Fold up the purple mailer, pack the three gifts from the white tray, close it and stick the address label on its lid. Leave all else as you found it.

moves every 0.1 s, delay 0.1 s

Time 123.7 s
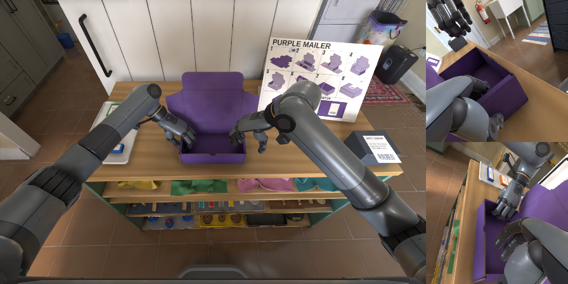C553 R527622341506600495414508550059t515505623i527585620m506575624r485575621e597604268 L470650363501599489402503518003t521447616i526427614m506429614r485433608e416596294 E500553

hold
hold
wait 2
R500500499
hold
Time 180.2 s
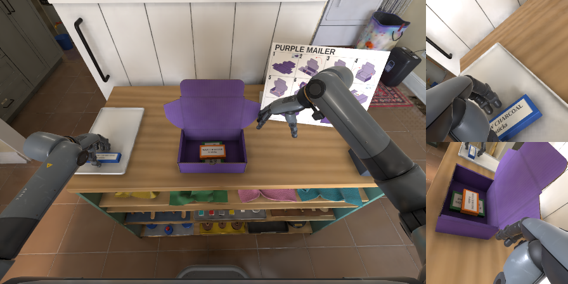C553 R555625360507599492415510551096t517487622i529606623m506607624r482607621e603595273 L399651354500600500498500400055t517489624i527417625m506417624r484416621e392603240 E500553

L500501500
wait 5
Lt500499500i500501500
Lt500494500i499506500m500506500r501506500
Lt500488500i499512500m500512500r501512500
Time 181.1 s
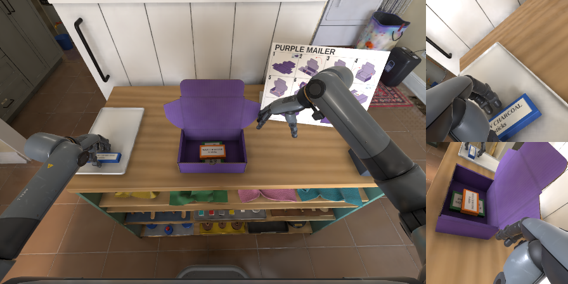C553 R555625360507599492415510551096t517487622i529606623m506607624r482607621e603595273 L399652354500600500498500400055t517489624i527418625m506417624r484417621e392604240 E500553

Li499512500m500512500r501512500
Lt500499500i500501500m500500499r501506500
Lt500495499i500503499m500501499r500505500
Lt501489498i500506499m500502500r500504500
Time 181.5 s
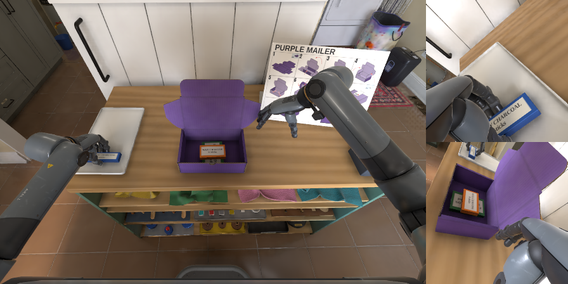C553 R555625360507599492415510551096t517487622i529606623m506607624r482607621e603595273 L399652354500600500498500400037t517480624i526427625m506426624r485428621e392604240 E500553

Lt501482496i499510498m500506499r500503500
Lr500504499
L500496500t501484496i499510498m500505499
L500490500
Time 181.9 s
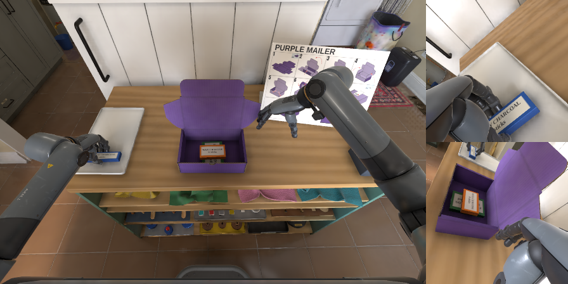C553 R555625360507599492415510551096t517487622i529606623m506607624r482607621e603595273 L399652354500600500498500400031t517476623i526429624m506429624r485430621e392604240 E500553

L500481499
L500470499
L500473500
hold
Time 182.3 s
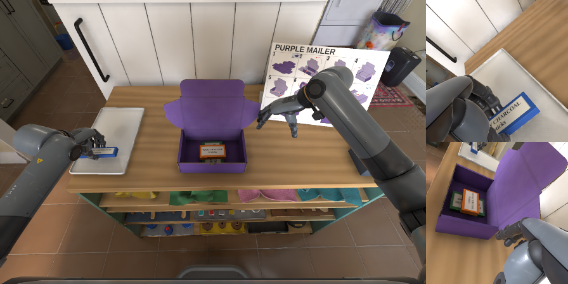C553 R555625360507599492415510551096t517487622i529606623m506607624r482607621e603595273 L398642354500600500498500400031t517476623i526429624m506429624r485430621e390601240 E500553

L500498500
L500500500
hold
hold
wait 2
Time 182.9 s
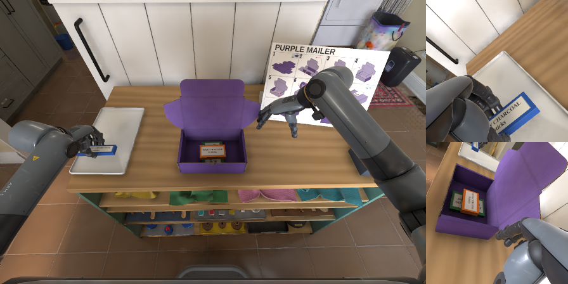C553 R555625360507599492415510551096t517487622i529606623m506607624r482607621e603595273 L398640354500600500498500400031t517476623i526429624m506429624r485430621e389601240 E500553

R501499501498503503500t500510502i499493501m500496500r500496500 L518487499
R502497502497506507500t500515502i499487501m500491500r501490500 L535475498
R503496502495509511500t500517501i499486501m500488500r501487500 L543473498
R504495502494511513500t500513500i499488500m500488500r501487500 L545476498
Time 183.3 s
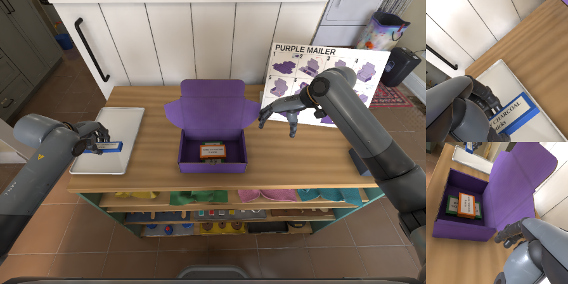C553 R555624361500599489417506556084t517498624i528596625m506601624r483601621e603595272 L408634353500600500498500400031t517476623i526429624m506429624r485430621e390601241 E500553

R504495503494511513500t500511500i499488500m500488500r501487500 L547482499
R503495503494511513500t500513500i499489500m500488500r501487500 L548489499500499500500
R503495503493512513500t500516500i499488500m500488500r501488500 L549495499
R504495503493512513500t500513500i499488500m500488500r501488500 L550498498
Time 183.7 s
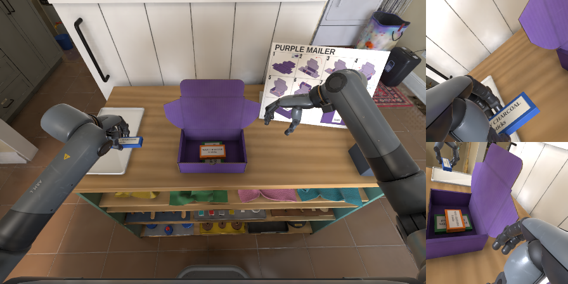C553 R556622362477596482428496569054t517513624i527582625m506586624r484584621e602598270 L429627352500600500499500400031t517476623i526429624m506429624r485430621e393604247 E500553

R504496502494511513500t500509500i499488500m500488500r501488500 L551499498
R504496502494511513500t500507500i499493500m500488500r501488500 L551500499
R503495503494512514500t500502500i499494500m500489500r500495500 L550500500500501499500
R503496502494512514500t500502500m500495500r500495500 L550500501e520507525
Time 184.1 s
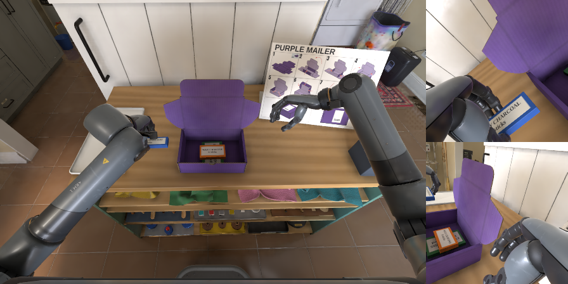C553 R557619363455587479443490581028t517525624i526569625m506571625r485570621e601600268 L451627351500600500499500400031t517476623i526429624m506429624r485430621e400609256 E500553

R503496502494511513500t500500499i500498500m500501500 L550500502
R503496502493511513500t500507499i500496499m500500499 L550501503
R503496502493512513500t500501500i500499500m500498500 L550503505
R503496501494512513500t500503500i500497500m500498500 L550504506
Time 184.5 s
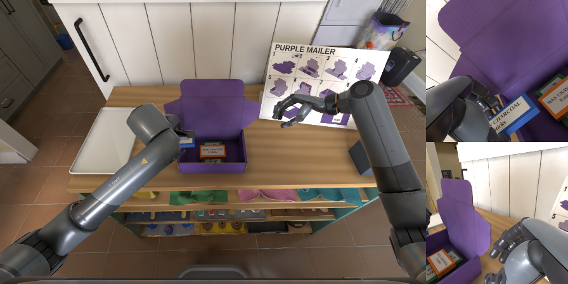C553 R557617364435573481460488591022t517529623i525565624m506569624r486567621e599604265 L473627352500600500498500400031t517476623i526429624m506429624r485430621e411612266 E500553

R503496501494511513500t501508498i500495499m500496500 L549505506
R503497501493511513500t500499500i500501500m500499500 L547506506
R503496502494512513500 L540505506
R502497501494512513500 L531504506e520497514
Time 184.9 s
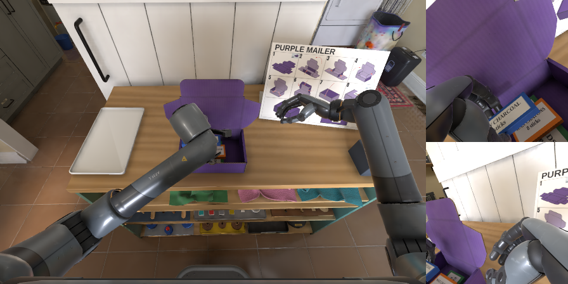C553 R558615365419557488479491597016t518532623i525563624m506565624r486566621e597607260 L495630354500600500498500400031t517476623i526429624m506429624r485430621e425613276 E500553

R502496501494511513500 L517502503e510497509
R501496500494511513500
R501497500495509511500
R500498500496506508500
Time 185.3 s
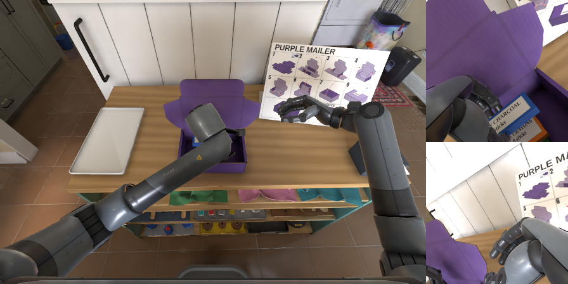C553 R559613365408539498497498600021t517528623i525566625m506566624r486566621e593611254 L501630355500600500498500400031t517476623i526429624m506429624r485430621e431612280 E500553

R500499500498503504500
hold
hold
R500500500
L500502500
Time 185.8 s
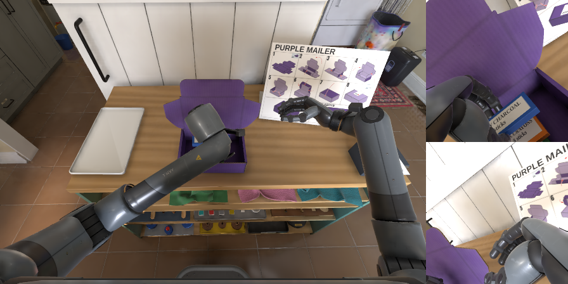C553 R559612366406534501501500600021t517528623i525566625m506566624r486566621e592613252 L501630355500600500498500400031t517476623i526429624m506429624r485430621e431613280 E500553

L502512501
L504521502
L504523502
L502521501
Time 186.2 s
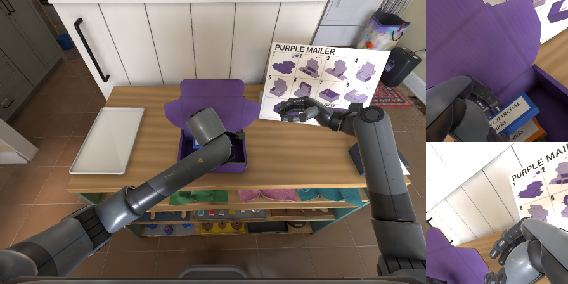C553 R559612366406534501501500600021t517528623i525566625m506566624r486566621e592613253 L502635355500600500498500400031t517476623i526429624m506429624r485430621e431613279 E500553

L500517499
L499512499
hold
L500501500
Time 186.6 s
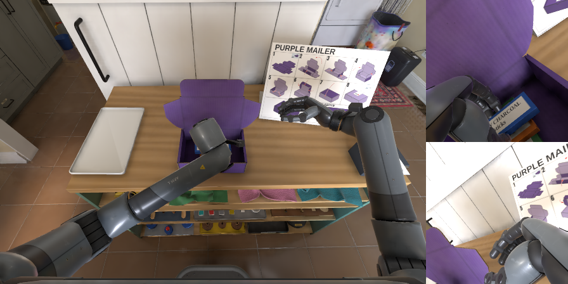C553 R559612366406534501501500600021t517528623i525566625m506566624r486566621e592613253 L502643356500600500498500400031t517476623i526429624m506429624r485430621e431614277 E500553

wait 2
Lt500492498i500505499m500502499r500502500
Lt499500500i500501500m500501500r500501500
Lt500501500i500499500m500499500r500499500
Lt500501500i500498500m500498500r500498500
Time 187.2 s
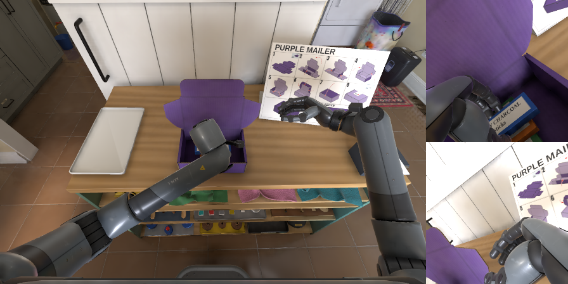C553 R559612366406534501501500600021t517528623i525566625m506566624r486566621e592613253 L502643356500600500498500400033t517478623i526429625m506429624r485430621e431614277 E500553

Lt500501500i500497500m500497500r500497500
Lt500502500i500497500m500497500r500497500
Lt500505500i500495500m500495500r499493500
hold
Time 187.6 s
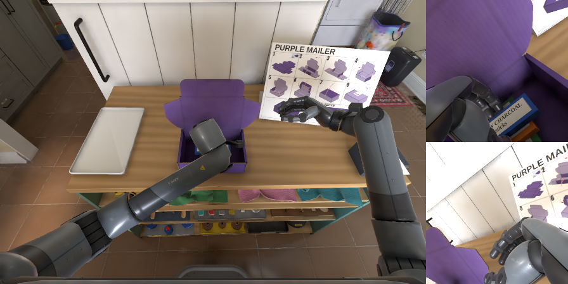C553 R559612366406534501501500600021t517528623i525566625m506566624r486566621e592613253 L502643356500600500498500400038t517480623i526426625m506426624r485427621e431614277 E500553

Lr500496500
hold
L500497500
L500493500
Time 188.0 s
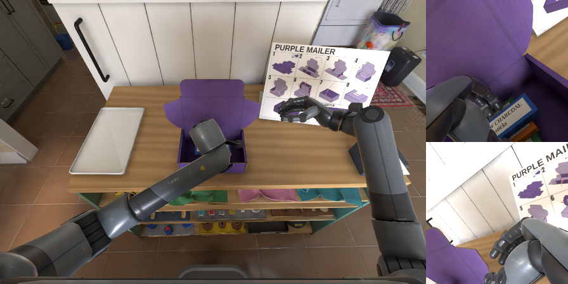C553 R559612366406534501501500600021t517528623i525566625m506566624r486566621e592613253 L502643356500600500498500400045t517484623i526422625m506422624r485422621e431614277 E500553

L500488500
L500484500
L500486500
hold
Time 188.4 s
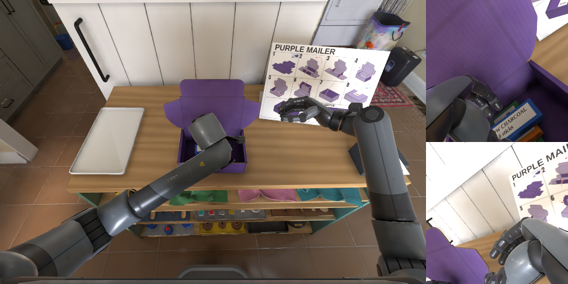C553 R559612366406534501501500600021t517528623i525566625m506566624r486566621e592613253 L502638356500600500498500400045t517484623i526422625m506422624r485422621e431614278 E500553

hold
hold
hold
R496500509499501500500 L499498497496502501500t500497500i500503500m500502500r500503500
R492500520 L498496495491505501500t500491500i499508500m500508500r501509500
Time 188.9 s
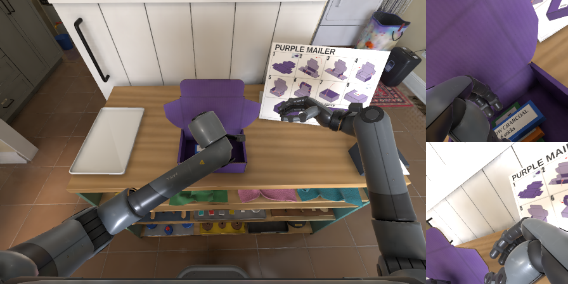C553 R559612366406534501501500600021t517528623i525566625m506566624r486566621e592613253 L502637355500600499498499400045t517484623i526422625m506422624r485422621e432614278 E500553

R489500529498500500500 L497496495487507501500t500495500i499506500m500505500r500506500
R487501533497501500500 L497497496484508501500t500495500i500502500m500501500r500505499e503492514
R488501529497501500500 L498498498483507501500t500500501i500501500m500501500r500503499
R492500521 L498499500482505501500t500497500i500505500m500504500r500505500
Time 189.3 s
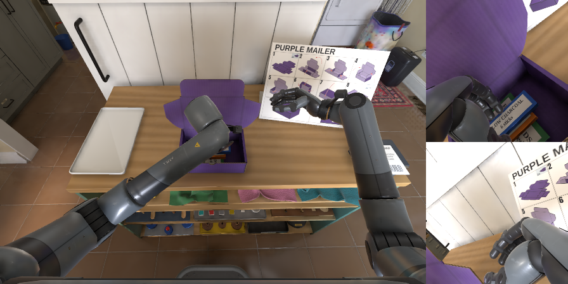C553 R554612379406534501502504600021t517528623i525566625m506566624r486566621e590610263 L501635353497598479487479403034t517478623i526428625m506427624r485429621e433611282 E500553

R496500510 L500502502482503502500t500496500i500505500
L501505504482501503500t500495500i500505500m500504500e512484522
L501506506485500502500t500497499i500501499m500500501e505482522
L500506506490500501500t501491498i500505499m500502500e504486515
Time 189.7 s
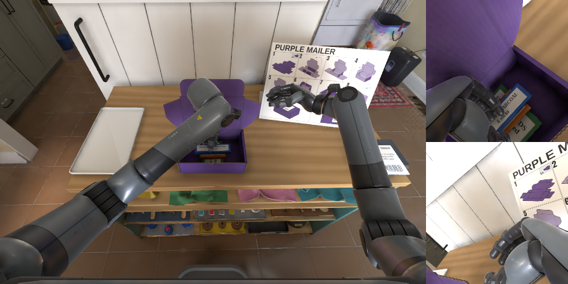C553 R552612383406534501502504600021t517528623i525566625m506566624r486566621e589609269 L501636353492588454485453413025t517474624i525433625m506432624r486434621e438606290 E500553

L499504504495500501500t500499500i500501500m500501500
Lt500494499i500504500m500502499
L500500499t499504501i500498501m500501500
Lm500501500
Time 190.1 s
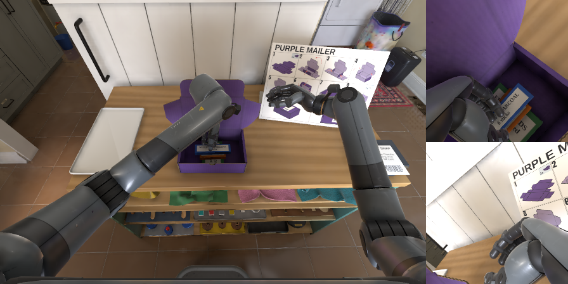C553 R552613383406534501502504600021t517528623i525566625m506566624r486566621e589609269 L501638354491585448486447417018t517469623i525436624m506433624r486434621e440602295 E500553

Lt500504501
hold
hold
L500501500
hold
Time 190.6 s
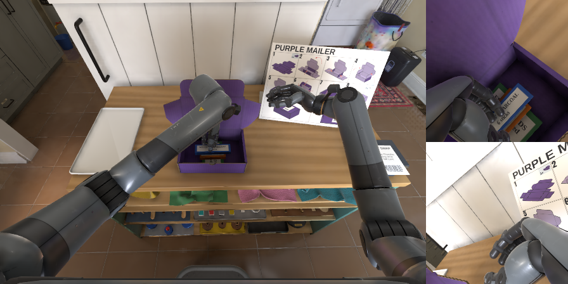C553 R552613383406534501502504600021t517528623i525566625m506566624r486566621e589609269 L501638354491585448486447416022t517473624i525434625m506434624r486434621e440603294 E500553

L500500500
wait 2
L500501500
L500504500
L500507500
L500508500
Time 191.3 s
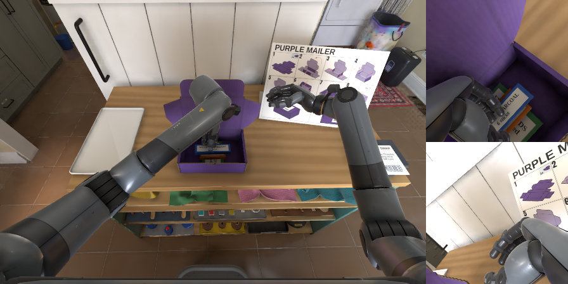C553 R552613383406534501502504600021t517528623i525566625m506566624r486566621e589609269 L501639354491585448486447416022t517473624i525435625m506434624r486434621e440603294 E500553

L499508499
R500500501 L499508498i500495501m500497502
Lm500496502
Li501493502m500494503
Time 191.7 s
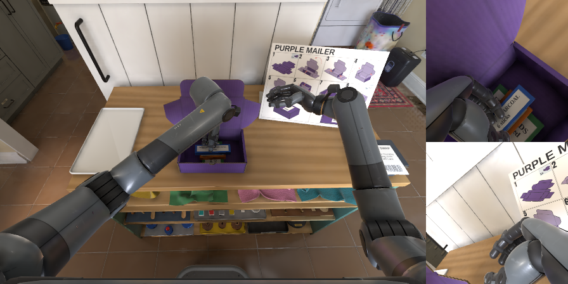C553 R552613383406534501502504600021t517528623i525566625m506566624r486566621e589609269 L501640355491586449486448416018t517473624i525439623m506438623r486434621e440603295 E500553

Li501492502
Li501491502m500493503
Li501490502m500492503
R497501502 L499508498i501489502m500491503
R490501502 L499509498
R482501503499500500500 Li501488503m500490504
R477501504 Li501487503
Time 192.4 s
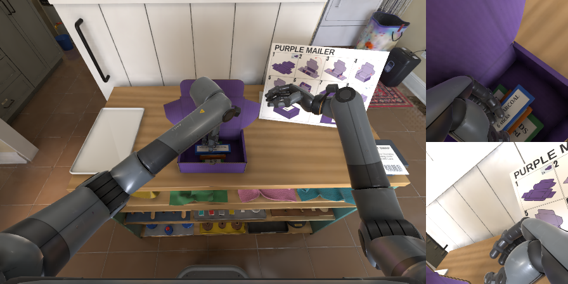C553 R550613383406534501502504600021t517528623i525566625m506566624r486566621e588609270 L501640355491586449486448415019t517473624i525438623m506437623r486434621e440603295 E500553

R478500504 L499510498i501486503m500489504
R482501503 Lm500489504
R489502503 L499510498i501485503m500488504
R495502503 Li501484503m500487504
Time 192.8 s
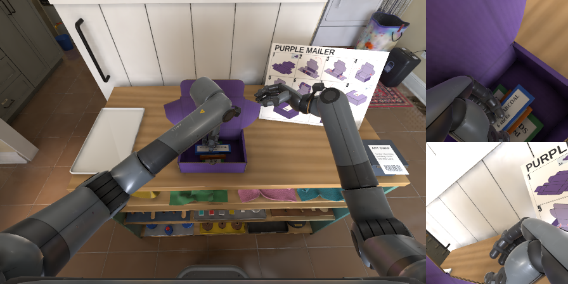C553 R542612384406534500502505600021t517528623i525566625m506566624r486566621e585610271 L501640355491586449486449415019t517473624i525437624m506437624r486434621e440603295 E500553

R499501502t500499500
Li502483503m500487504
Rt500499501 L499510499m500486504
Li502482503
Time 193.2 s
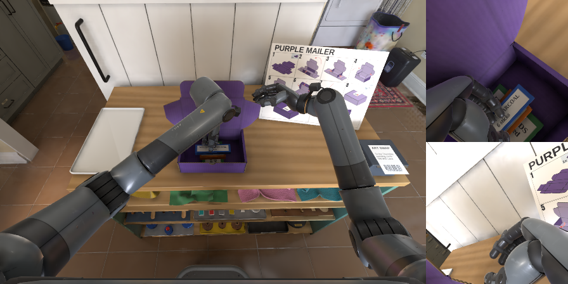C553 R540612385406534500502505600021t517528623i525566625m506566624r486566621e585611271 L501640355491586449486449415020t517473624i525437624m506436624r486434621e440603295 E500553

L499510499m500486504
R500503504 L499509499i502481502m500486504
Lm500486504
R501502504 Lm500486504
Rt500500499 Li502482502
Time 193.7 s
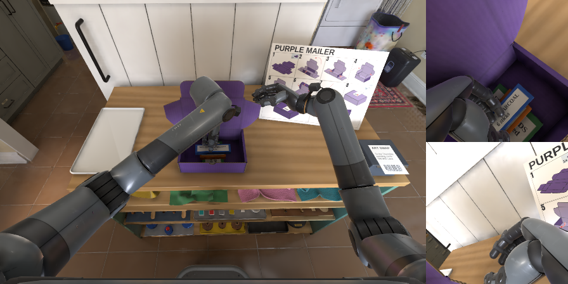C553 R540613385406534500502505600022t517527624i525566625m506566624r486566621e585610271 L501639355491586449486448416022t517473624i525435624m506434625r486434621e440603295 E500553

hold
R500502502i500501500m500501500r500501500
R499501493503501500500t500494500i501507500m500507500r499506500 L499510500
R497500481506501500500t500489500i501511500m500511500r499511500
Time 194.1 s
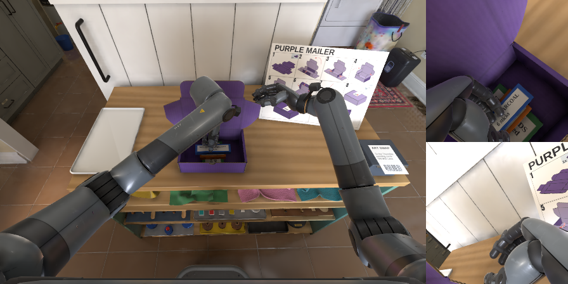C553 R540612385406534501502504600023t517527623i525566625m506566624r486567621e585610271 L501639355491586449486448416022t517473624i525434624m506434625r486434621e440603295 E500553

R496500475508500500500t500489500 L499509500i502482503
R496501476509499500500t500490500
R494503480507499500500t500490500
R491504484505500500500t500490500
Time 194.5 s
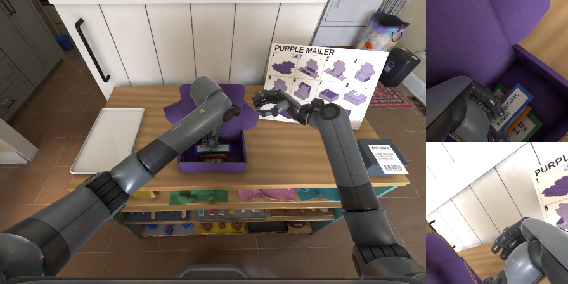C553 R539612374406534506503491600039t517521623i526577625m506577624r485577621e585615260 L501639355491586449486449415023t517473624i525434625m506433625r486434621e440603295 E500553

R487504488503500500500t500491501
R484503492t500493501 Li502482501
R482503497 L499509500m500489502
R481502500t500498500
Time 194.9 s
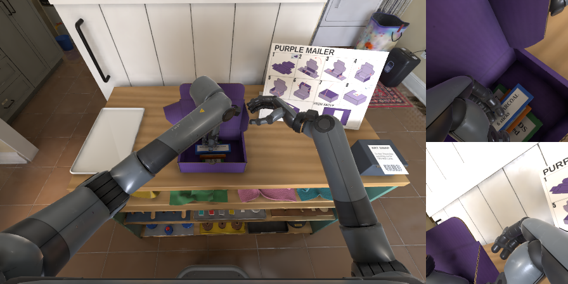C553 R533613368406534507503487599048t516512624i526577625m506577624r485577621e582618253 L501639355491586449486449415023t517473624i525434625m506433625r486434621e440603295 E500553

R482502503t501500500
R484502505t500499500r500499500
R484501507t501509500i500494500m500498500r501494500 Li501484502m500491502
R487501508t501511499
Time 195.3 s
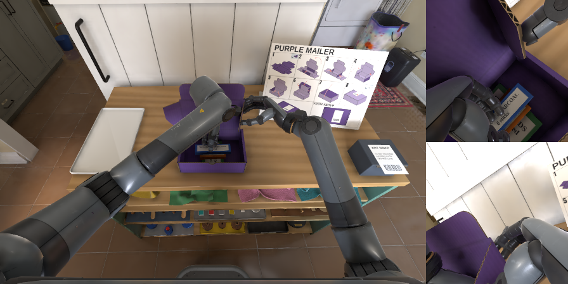C553 R526613369406534507503487599050t517511624i526578625m506577624r485577621e580619254 L501639355491586449486448415024t517473624i525433625m506432625r486434621e440603295 E500553

R491501507t501512499i500494499
Rt501511499i499493499m500497500r500497500 Li501485502m500492502
Rt500507499r500497500
Rt500504500m500497500r500496500 Lm500493502
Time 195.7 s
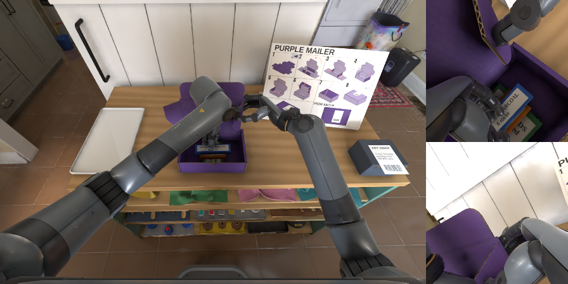C553 R523612370406534507503487599036t517521623i526573624m506574624r485571621e578619255 L501639355491586449486448416024t517473624i525433625m506432625r486434621e440603295 E500553

Rt500501500i500497500m500498500r500496500
Ri500497500
Rt501505499i500495499m500498499 Li501485502
Rt501509499i499493499m500497500 Lm500494502
Rt501510499
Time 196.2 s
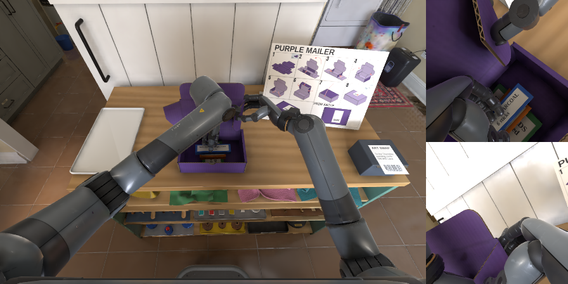C553 R523612370406534507503487599034t517521623i526572625m506571624r486567621e578619255 L501639355491586449486448416024t517473624i525433625m506432625r486434621e440603295 E500553

R500502503t501510499i499491499m500496500r500498499 Li501486502
Rt501510498i499489498m500495499r500497499 Lm500495502
Rt501510498i499488498m500494499r500498500
R499502502t501510497i499488497m500494498 L499510501
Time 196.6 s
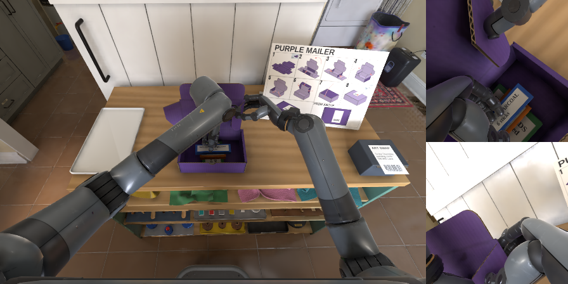C553 R523612371406534507503487599023t517529623i525569625m506568624r486566620e578619256 L501639355491586449486449415023t517473624i525433625m506433625r486434621e440603295 E500553

Rt500510498i499487497m500494499 Lm500495502
Rt500510497i499487496m500494498r500498500 Lm500495502
Ri499487496m500494498 Lm500495502
R499503502t501509497i499486496m500493498
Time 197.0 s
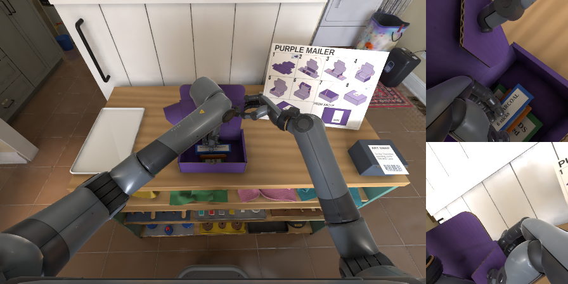C553 R523612371406534507503487599013t517535621i525565624m506564624r486564621e578619256 L501639355491586450486449415023t517473624i525434625m506433625r486434621e440603295 E500553

Rt501509497i499486496m500493498r500498499 Lm500495502
Rt501510497i499486496m500493498
Rt501510497i499486496m500493498r500498500
R500503501 L498509501m500496502
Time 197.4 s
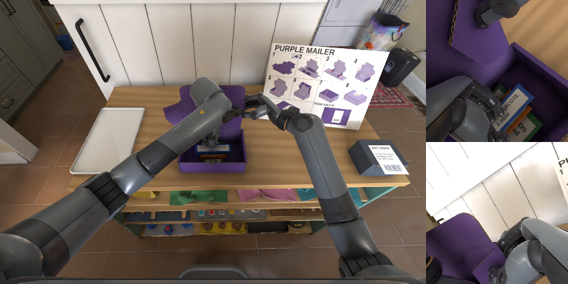C553 R523612371406534507503487599006t517539620i525562624m506561623r486562620e578619256 L501639355492586450486450415022t517473624i525434625m506433625r486434621e439603295 E500553

Ri499486496m500493498
R500503501t501508497i499486495m500493497r500498500 Lr500499499
Rt501508497i499486495m500492497
Rt501509497
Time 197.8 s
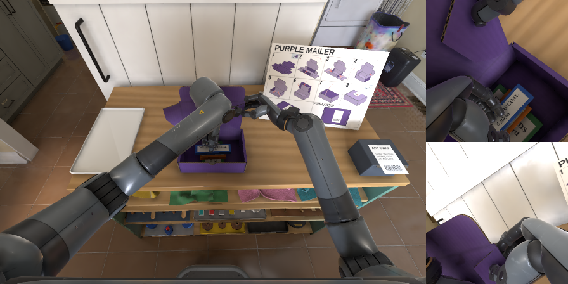C553 R523612371406534507503487599002t517541620i525559624m506559623r486561620e578619256 L501639355492586450486450415022t517473624i525434625m506434625r486434621e439603295 E500553

Rm500493498r500498500
R500501502500500500500
Rt501508497 Lr500500501
Rr500498499 Li501484502
R500502501
R500501502m500494497 Lr500501500
